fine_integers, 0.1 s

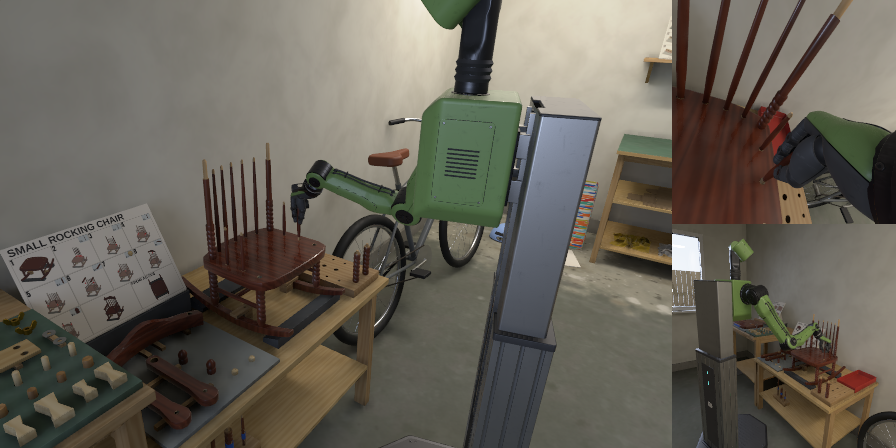R 564 -405 245, 6 -3 -100, 72 -69 7, 2, tips 15 36 124, 23 52 126, 6 54 125, -10 43 56. Base. Camera 17 917 838, 27 -88 -39, -95 -31 3
56357,-40508,24450,28337,12200,657,239,1494,3550,12436,2346,5209,12559,587,5369,12531,-986,4295,5616,0,0,0

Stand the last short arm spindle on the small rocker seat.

56208,-40679,23420,28521,11917,995,0,1615,4281,12192,2251,4770,12401,633,4925,12341,-983,4256,5646,0,-3,0
